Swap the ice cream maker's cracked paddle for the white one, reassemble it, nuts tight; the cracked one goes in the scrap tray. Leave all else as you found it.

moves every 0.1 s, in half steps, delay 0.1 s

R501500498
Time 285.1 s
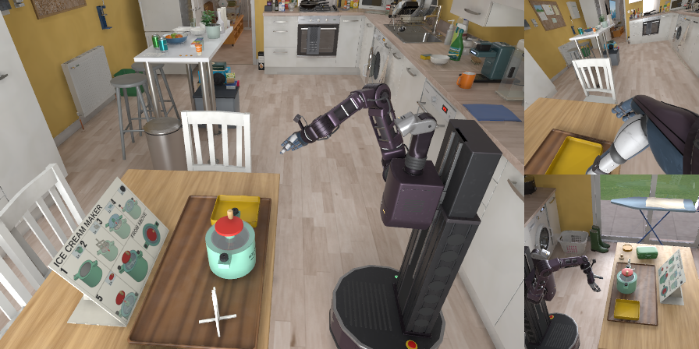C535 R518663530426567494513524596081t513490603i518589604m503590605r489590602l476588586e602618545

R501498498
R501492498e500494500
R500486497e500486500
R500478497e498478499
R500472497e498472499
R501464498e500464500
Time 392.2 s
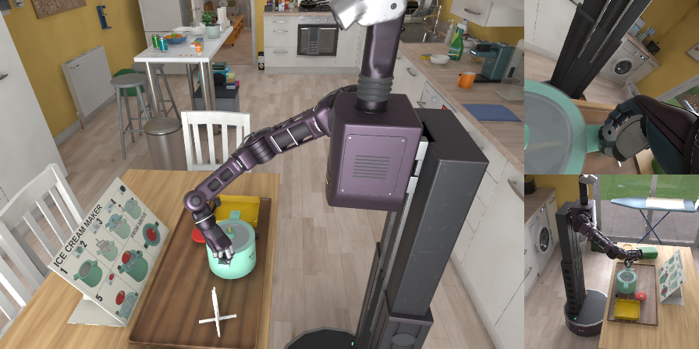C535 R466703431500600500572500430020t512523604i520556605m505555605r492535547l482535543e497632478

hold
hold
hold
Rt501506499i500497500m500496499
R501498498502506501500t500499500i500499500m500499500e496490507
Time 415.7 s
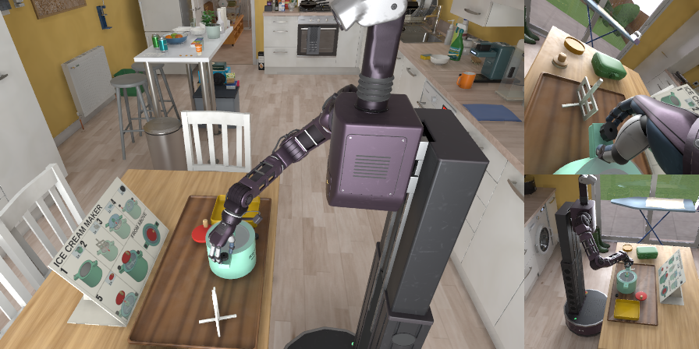C535 R466703432501600501424501435036t512515604i520563605m505564605r491534554l482533549e525643497

R498498499500612503500r500500501
R498500499500610503500
R498498499500594503500
R500500500502572501500
R500500500502542501500
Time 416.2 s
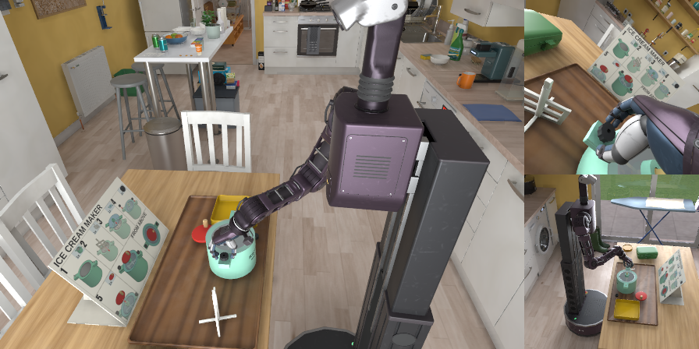C535 R466702432500600499401500515036t512515604i520563605m505564605r491534555l482533550e539660477

hold
R498500499503504500500
hold
R500498497
hold
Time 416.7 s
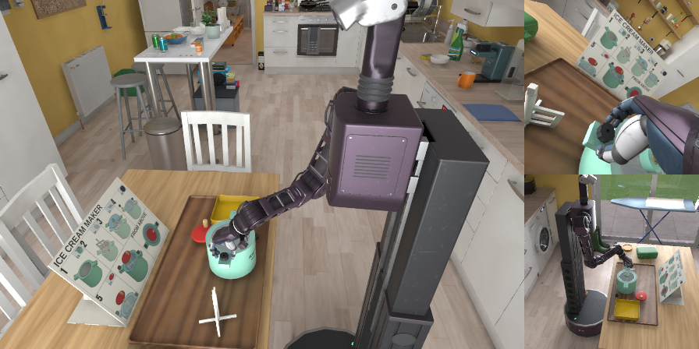C535 R466702432500600500404500528036t512515604i520563605m505564605r491534555l482533550e540662471

Rt500505500i500495500m500495500
R500500497
R500500494i500495500
R500500494500498500500t500504500i500495500m500495500
R500500494i500495500
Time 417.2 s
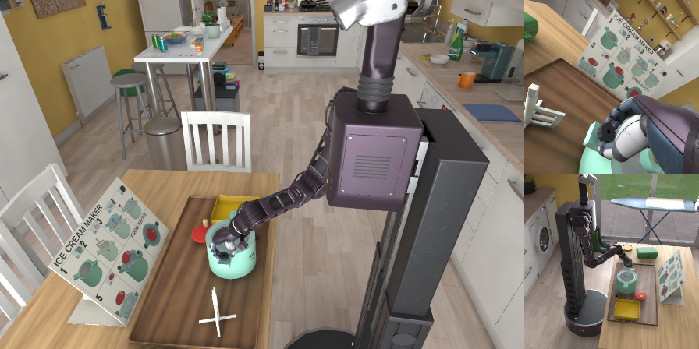C535 R466702432500600500404500527026t512520604i520558605m505559605r491534555l482533550e540662471

Rt500501500i500495500m500495500
R500500497500498500500t500499500i500501500m500495500
Rt501503499i499498499m500499499
R501500496500490500500t501510498i499495499m500498499r500500499l501500499
R501500496500474500500t502512497i499493498m500497498r500500497l501500498
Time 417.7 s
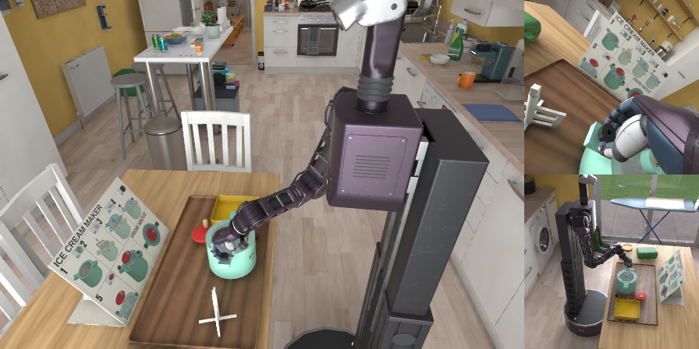C535 R466702432500600500403500526023t512520604i520556605m505555605r491534555l482533550e540662471

R500498497500448500500
R500498497500420500500t501510498m500496498l501500498e476458584
R500500497500400500500r500500498l501500498
R500500497500392500500m500496499r500500498
R501498496498390499500t501512497i499493498m500495498r500500498l500500498
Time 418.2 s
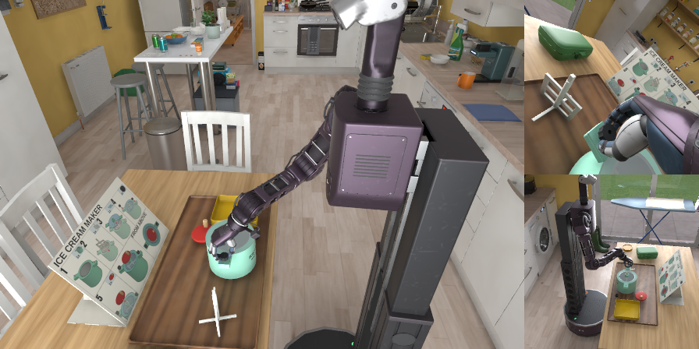C535 R466702431500600501406500466020t512522604i520555605m505555604r492533552l483533547e536655486

R503500497498390499500t502514496i499492498r500500498l500500498
R501500498498392499500t502512497i499493498r500500498
R501498498498394499500t502514496i499492498r500501498l500501498
R501498498500396497500m500495498
R501498498501394498500r500501499
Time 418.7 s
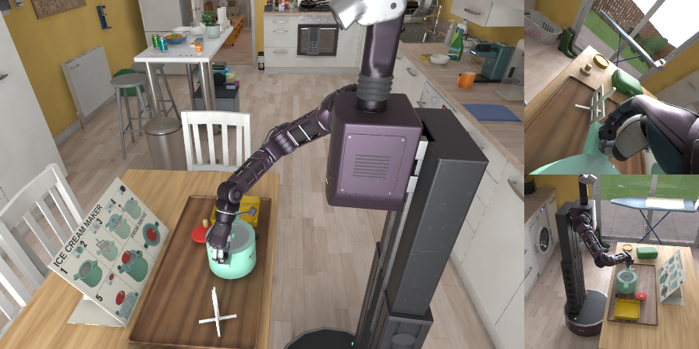C535 R466702432499600501470500405020t512523604i520556605m505554604r492534549l482533544e517637497

R503498497498390499500i499491498r500501499l500501499
R503498497498390499500
R503498497498398499500
R503494497500418500500e447478442
R503492497500444500500m500494498r500501499e457470461
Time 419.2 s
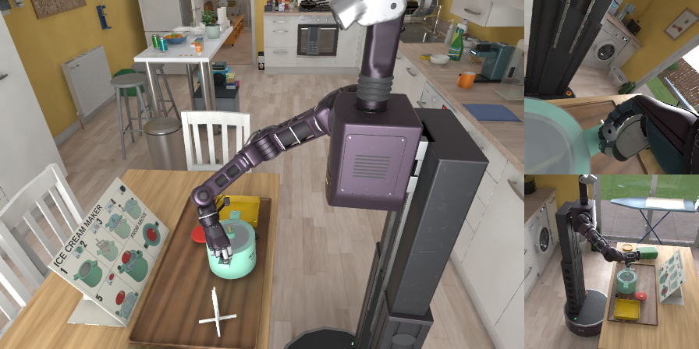C535 R466702431500600499556500417020t512523604i520556606m505555604r492535548l482535543e502633484

R501492498502472501500t501509498i499493498m500496499
hold
Rl500501500
R501500498501500498500
hold
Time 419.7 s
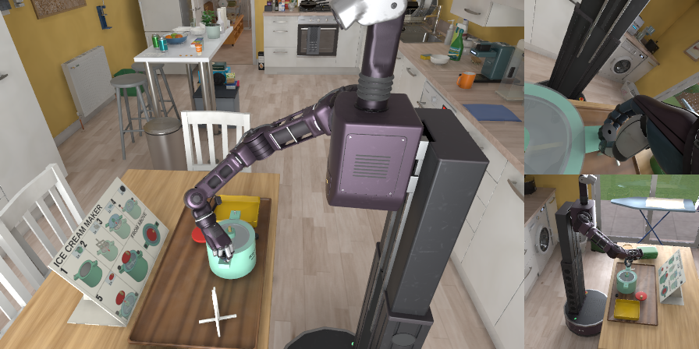C535 R466701431499600500570500429020t512522604i520555606m505555605r492536547l482535543e496629479

hold
hold
hold
hold
R504500498
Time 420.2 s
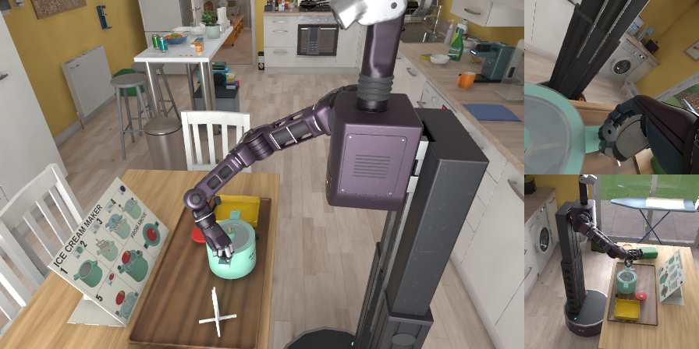C535 R466701431500600500570500429020t512522604i520555606m505555605r492536547l482536543e496629479

hold
hold
hold
R503480497e495484512
R503462497e490470521
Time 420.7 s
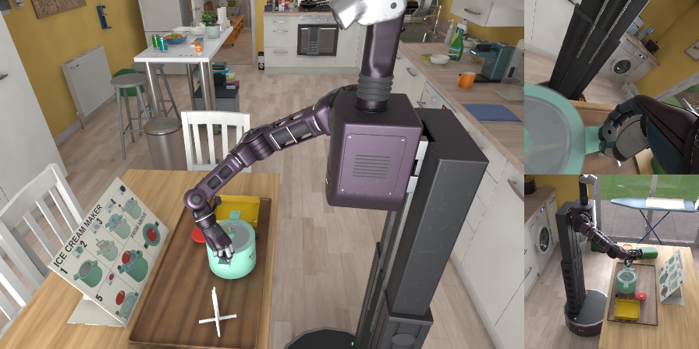C535 R466701431500600500570500429020t511522604i520555605m505555605r492536547l482536543e496629479

R503450497500508500500t502509498i499494498m500497499e490458531
R505454494500518500500t502508498
R509470486500540500500
R511492481500562500500i499495499
R514508478500580500500e535506548
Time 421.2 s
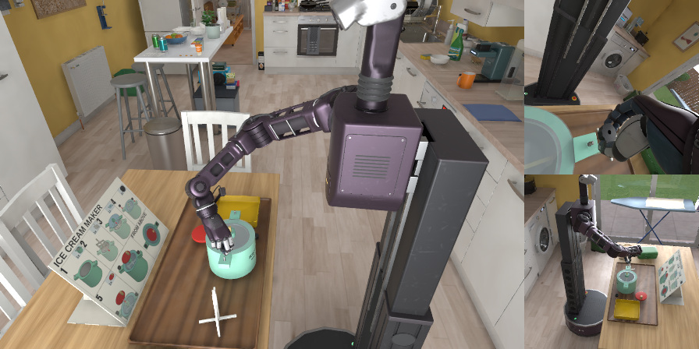C535 R467692430500600501556501417021t512522604i520555605m505554605r492536547l482536543e496622486

R515516476499584502500t501510498i499494499e535504545
R513520475499588502500t501511498i499493498
R515522473499588502500t501512497i499492498m500496499
R518520473499588502500e546536520
R519520471497586500500t501511497e563568509
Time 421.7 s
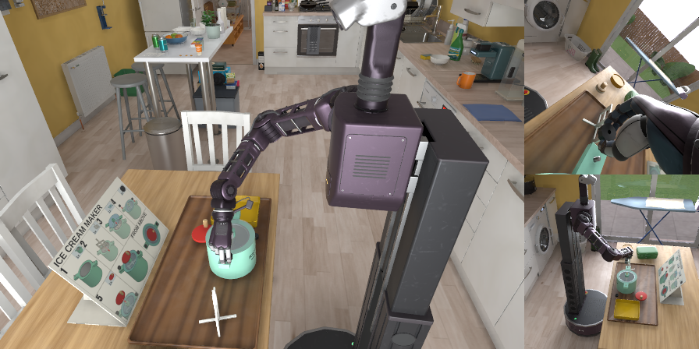C535 R470696425500600501486501401020t512522604i520555606m505554605r492536547l482536543e504623496

R516520472499588502500e576590493
R513520475500590503500
R511520475500592503500
R512520476500590503500
R513522475502590501500
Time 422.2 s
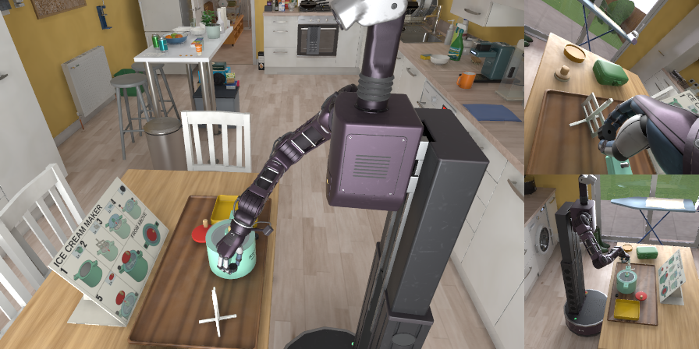C535 R474701418501600500422500438020t512522604i520555606m505554605r492536547l482536543e521643493

R513522475502590501500
R512528476502586501500e550560409
R512534479503580503500e543548405
R511544481504570501500e543540405
R511554483503560500500e539532410
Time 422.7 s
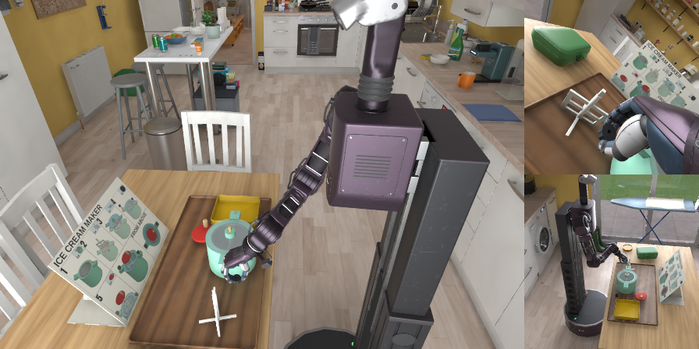C535 R477708413499600499400499505020t512522604i520555606m505554605r492536547l482536543e535660473

R509566486503546500500
R508574491503536500500
R505576494500524500500
R502568494500514500500
R503552497
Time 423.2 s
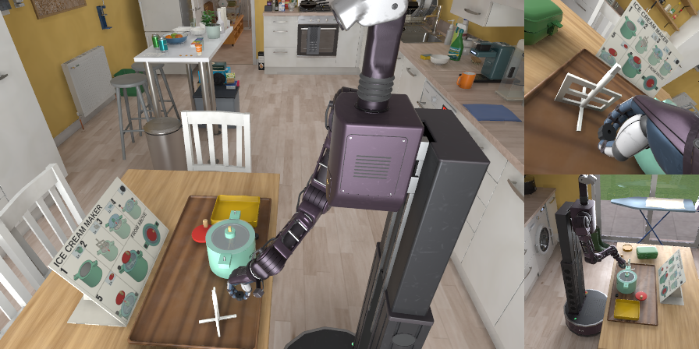C535 R478725410500600500407500537020t512522604i520555606m505554605r492536547l482536543e541665455

R501536498
R500518500
Rt499507498i499494498m501498499
hold
hold
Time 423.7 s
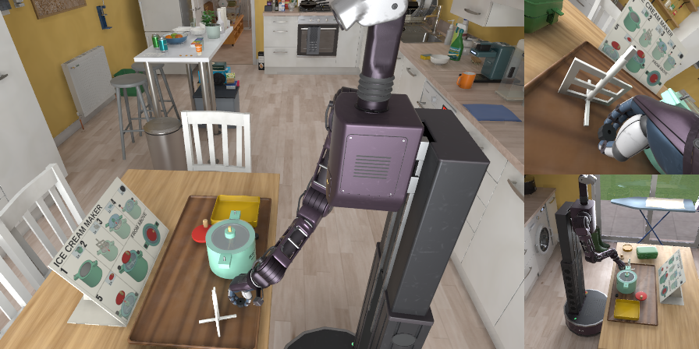C535 R478731410500600500408500539021t511522604i520555605m505555605r492536547l482536543e541665452

Rt501508499i500495499
hold
hold
hold
hold
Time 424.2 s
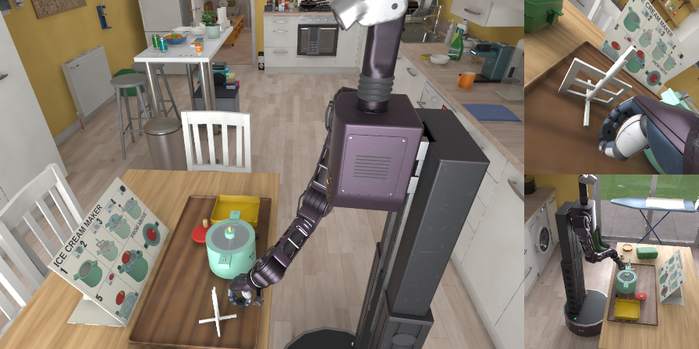C535 R478731410500600500408500539021t511522604i521555605m506555605r492536547l482536543e541665452

R498502499t503508498r499500501
hold
R498500499
hold
hold
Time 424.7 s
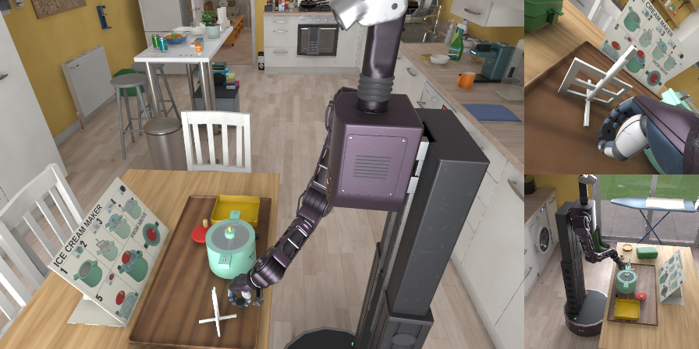C535 R478731410500600500408500538021t512522604i521555606m506555605r491536548l481536543e541665452

hold
R500512500
R499524502498500499500
R499526502
R500520500
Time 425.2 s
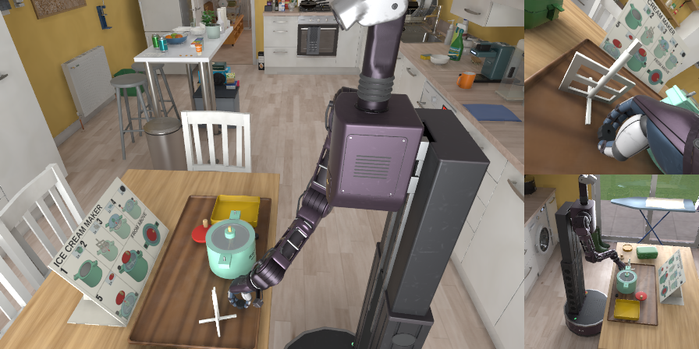C535 R478734411500600500408500538021t512522604i521555606m506555605r491536548l481536543e540665451

R500512500
hold
hold
Rt501507499i499496499
Rt500502500i500499500m500499500
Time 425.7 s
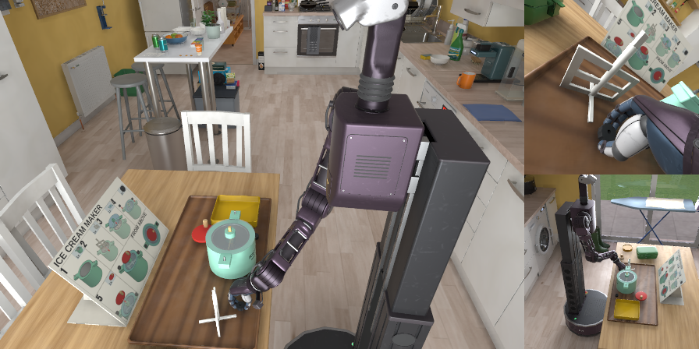C535 R478736411500600499408500538021t512522604i521555606m506555605r491536548l481536543e540665450

Rt500499500i500501500m500501500
R501502498501502498500t500497500i500503500m500503500
Rt500495500i500505500m500506500
R500498497500500500500t500488499i499515499m500513500r500500502l500499503
R498480499t500491500i499512500r500500503e498498514
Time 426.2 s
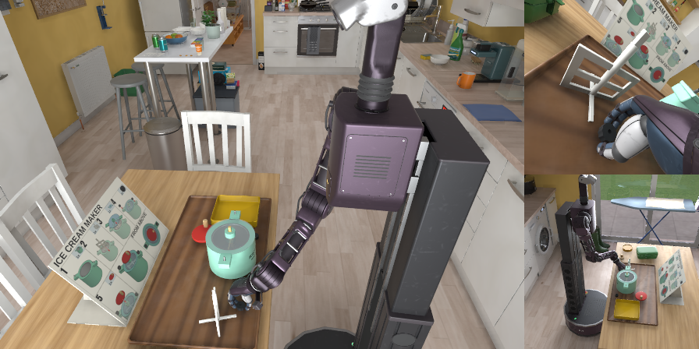C535 R478736411501600500408501539030t512517605i521560606m506559605r491536548l481536543e540665450

R500458500i499507500r500499503l500499503e500500521
R499434502r501497504e504500527
R500418503500498500500r501498503l501498503e505500528
R498406509503492500500r500499503e513500524
R496404517506488500500r500501503l501499503e544508500
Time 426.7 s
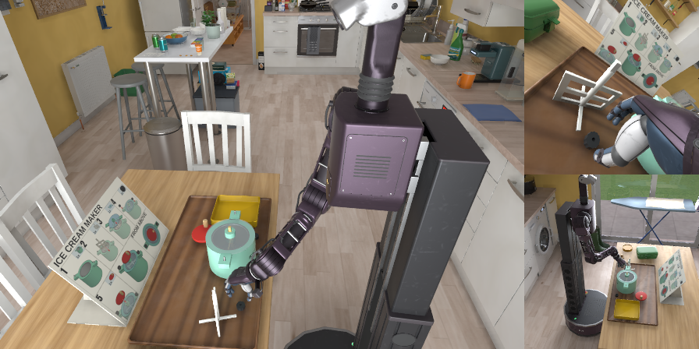C535 R478722411500600499407501538047t512509604i520569606m506569605r492533553l482533548e541665455

R493408530510480501500r500500501e561510486
R492416543512474502500r500500501e559508489
R489424556516466503500e537502515
R485434568519460503500e516498543
R481444581521452502500e507492566
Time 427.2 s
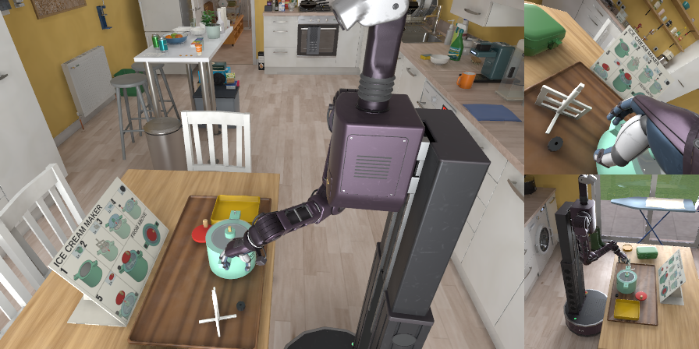C535 R476700422499600508401497517047t512509605i520569606m506569605r492533555l482533550e552666456

R481450591523446504500e500484587
R481456597524442502500
R481460597524442502500
R480466598524442502500
R484476591521446502500
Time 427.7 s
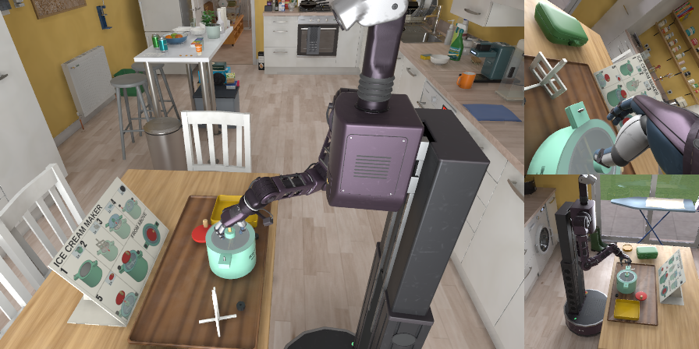C535 R472689446488596525405497469047t512509605i520569606m506569605r492533555l482533550e551661480

R487496568516458503500
R492514543510474501500
R496526517504488501500
R498526506
R500516500500498500500
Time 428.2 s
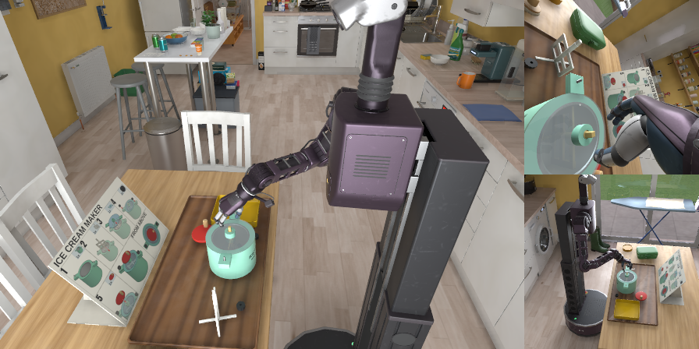C535 R469690459479593531417500444047t512509605i520569606m506569605r492533555l482533550e550650498

R501506498
hold
hold
hold
hold
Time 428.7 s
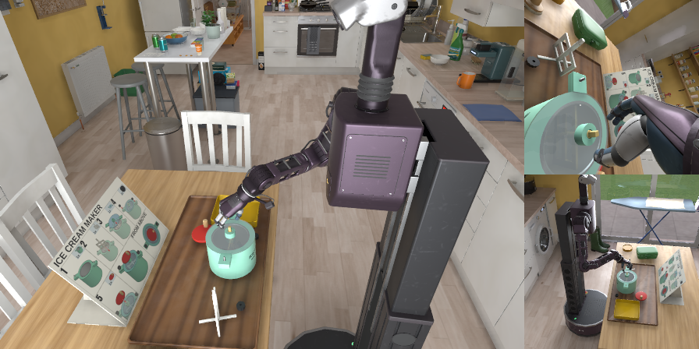C535 R469691459479593531417500444047t512509605i520569606m506569605r492533555l482533550e550650498

hold
R498518499
R498536499502500501500
R501548498
R501546498
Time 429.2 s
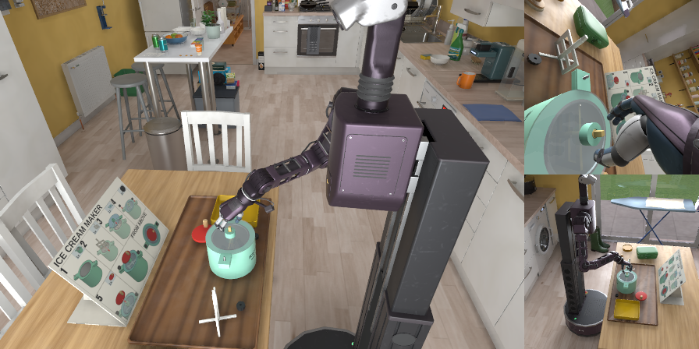C535 R469696459479593531417500444047t512509605i520569606m506569605r492533555l482533550e551651497

R501538498
R500528497
R500514497
R498506499
hold
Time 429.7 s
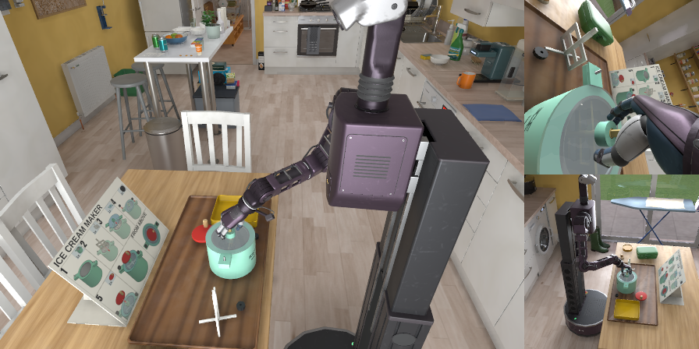C535 R469703459479593531417500444047t512509605i520569606m506569605r492533555l482533550e552653495

hold
hold
Rt500505500i500496500m500496501
hold
Rt500505500i500495500m500495500
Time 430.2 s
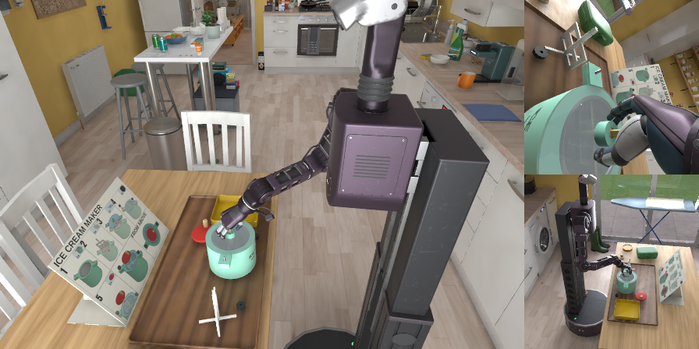C535 R469703459479593531417500444043t512511605i520567606m506567605r492533555l482533550e552653495

Rt500504500i500495500m500494500
Rt500504500i500494500m500494500
Rt500504500i500494500m500495500
Rt500504500i500499500m500499500
R501500498t501505499i500497499m500497499
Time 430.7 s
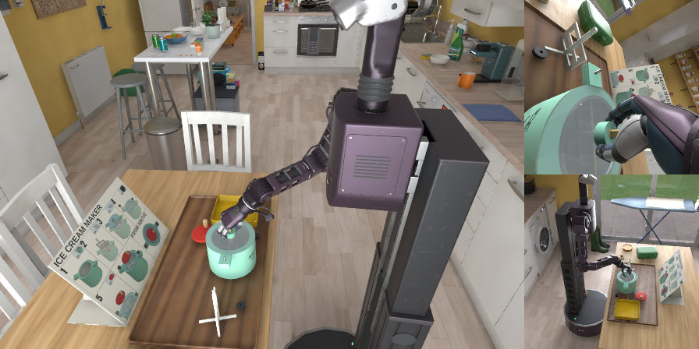C535 R469703459478593531417500444032t512516605i520561606m506560606r492533555l482533550e552653495

Rt501511498i499495499m499495498r500500498l500500498
Rt501515496i499492498m499492497
R500490497t501510498i499494499m500495498r500500497l501500498
R500472497l501500498
R498454499r500500498
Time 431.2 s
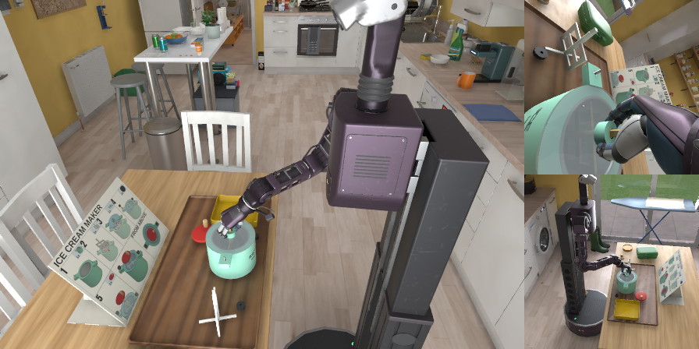C535 R469702459479593531417500444030t513517604i520560605m505560605r492533553l483533548e552653495

R500446497t500510498r500500498l500500498
R500444497t500511498m500495499r500500498l500500498
R498444496t500513497i499493498m500494498r500500498
R489450485t500514497i499492498m500493498r500500498l500500498
R476458472r500501498l500501498
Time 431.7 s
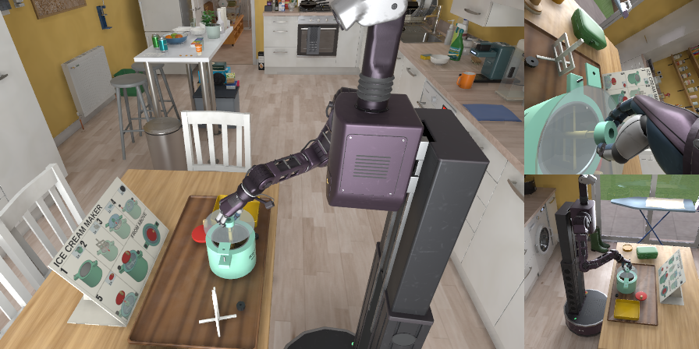C535 R469689459478593531417500444030t512517604i520560605m506560605r492533550l482533545e550650498

R458474454t501514497
R440494434i499493499
R428506421501498498500
R423510417r499501499l500501499
R425512418
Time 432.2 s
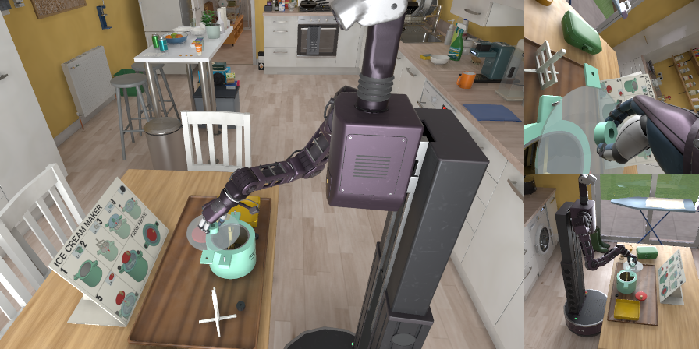C535 R455686445479593532417501444030t512517604i520560605m506560605r492534548l482534543e536654488

R428518421499498502500
R434528426
R442538435r500501499
R453548444
R461558454502498501500
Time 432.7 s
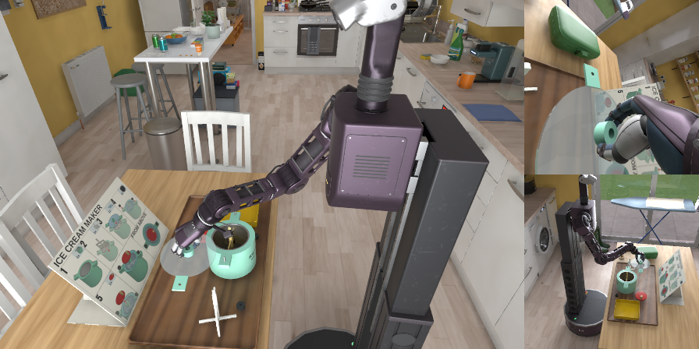C535 R438693427479593531418501443030t512517604i520560606m506560605r491535547l482535543e520656469

R468572463
R478580474
R486582483
R493576489
R498562496499500502500
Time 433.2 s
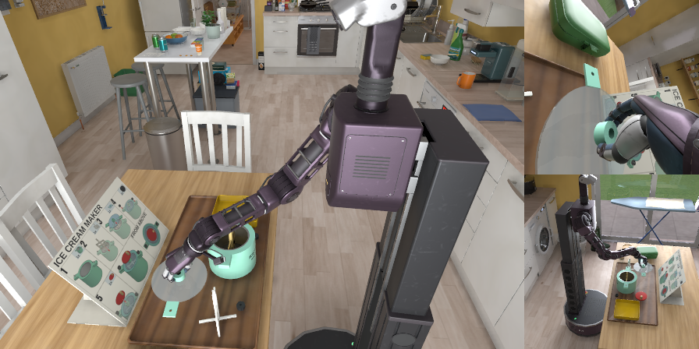C535 R431711420479592532418501442030t512517604i520560606m506560605r491536547l482535543e514655456

R501544498
R502526501
R503510500
hold
hold
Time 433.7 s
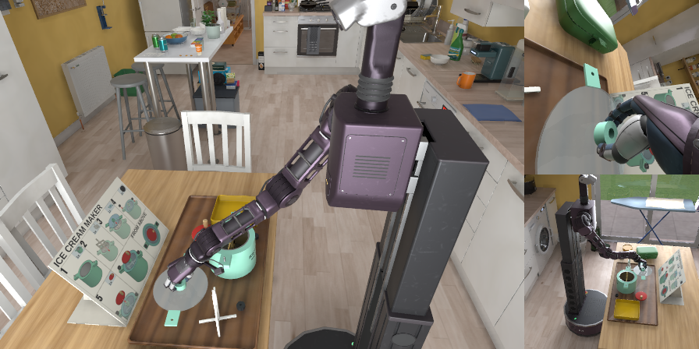C535 R431720420478592531418500442030t512517604i520560606m506560605r491536547l482535543e513654451

hold
hold
hold
hold
hold
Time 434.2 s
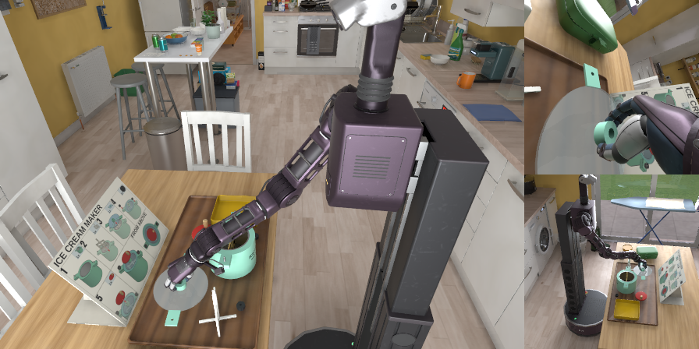C535 R431720420478592531418500442030t512517604i520560606m506560605r491536547l482535543e513654451

hold
hold
hold
R503502497
R503516497e499516504
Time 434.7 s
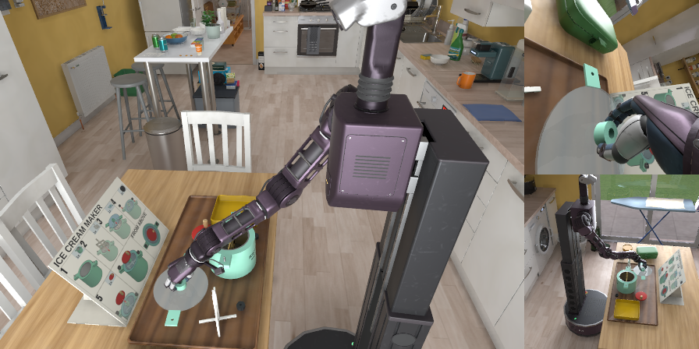C535 R431720420478592531418500442030t512517604i520560606m506560605r491536547l482535543e513654451

R501534498e498534506
R502544501e499548504
R501540498t502514497r500501500e502546501
R501530498e502534501
hold
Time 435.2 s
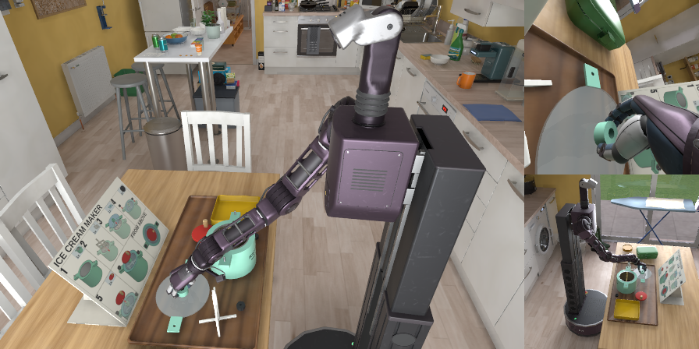C535 R431729420478592531418500442030t512517604i520560606m506560605r491536547l482535543e513662451

hold
hold
hold
R501510496493500496500
R500522494487500494500
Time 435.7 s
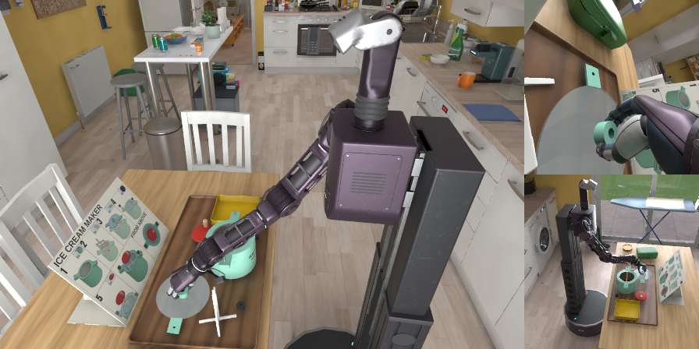C535 R431730420478593531418500442030t513517604i520560606m506560605r492536547l482535543e513664451

R500524494
R501520498496500499500
R503510500
R501502498
R501500498
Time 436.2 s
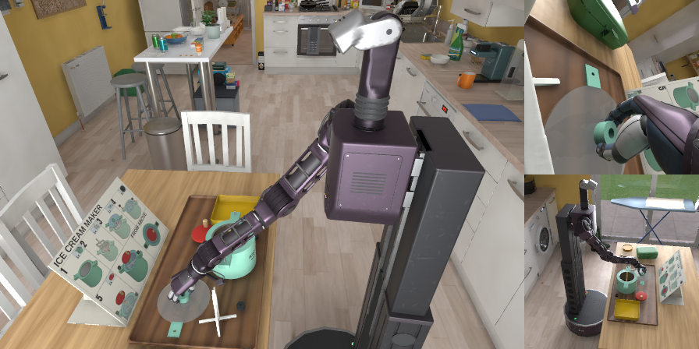C535 R431734419481595525418499442030t513517604i520560606m506560605r492536547l482535543e511662449

hold
hold
Rt500507498i500496499m500497499
R501500498500498500500t500501500i500500501m500499500
R501500498500500500500t500498500i500502500m500502500
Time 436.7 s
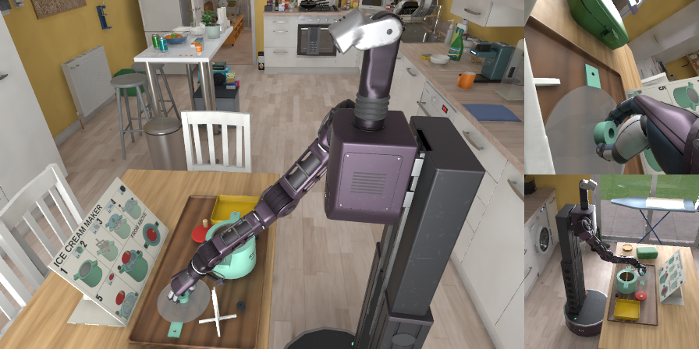C535 R431735419481595525418499442031t513517604i520560606m506560605r492536547l482535543e511662449

Rt500496500i500504500m500504500
Rt500492500i500509499m500509500r500500501l500500501
R500498500r500497503l500499504
R500482500t500497500i500504500r500499504
R500460500r500498504e505504531
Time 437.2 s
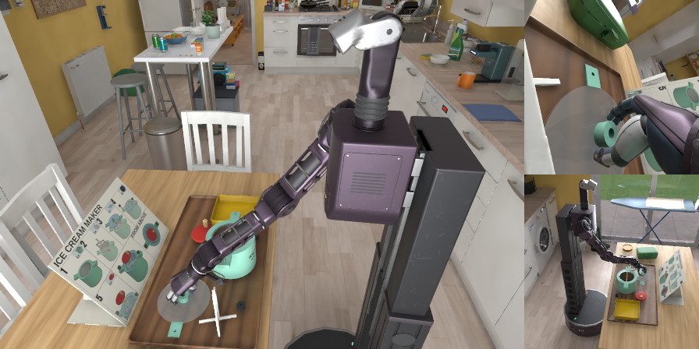C535 R431734419481595525418499442047t512509604i520569605m506569605r492534549l482534545e511662449

R504438501r500500505l501498503
R508422506l501499503
R517414514l501500503
R526412525503498500500r500500502l500500501
R539420538l500500501
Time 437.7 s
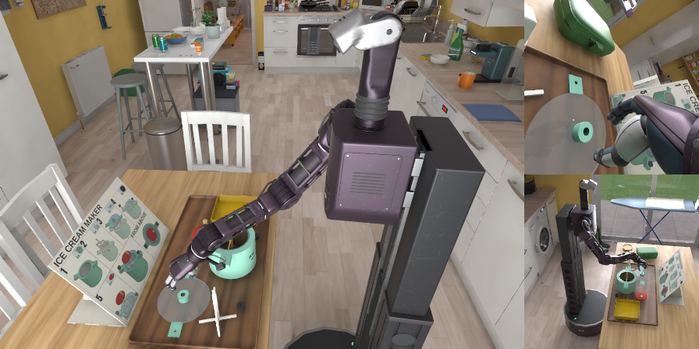C535 R433717421480595525419498442047t512510604i520569606m506569605r492534555l482533549e514664460

R547426550503498500500
R558436562502496501500
R564444567
R567450569503496500500
R567450569504498501500
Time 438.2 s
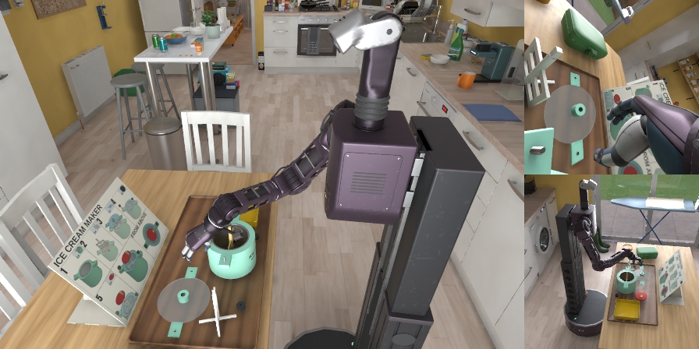C535 R447700435478594526420498440047t512510604i520569606m506569605r492534556l482533550e524664478

R567450569504498501500
R567450569503498500500
R564454567503496500500
R559464563e552452575
R544488547503498500500
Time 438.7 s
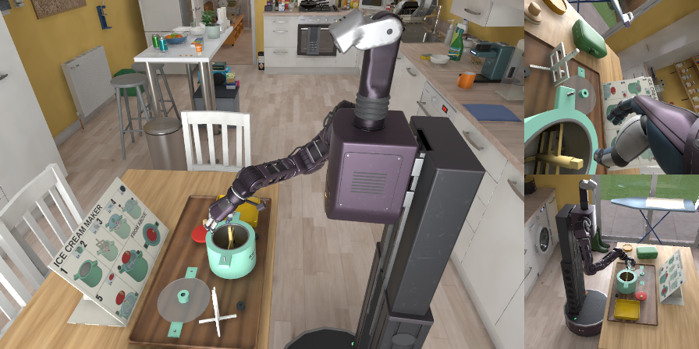C535 R463688453476593528422499437047t512510604i520569606m506569605r492534556l482533550e538657498

R528512529
R512524510
R505524504
hold
R500506500
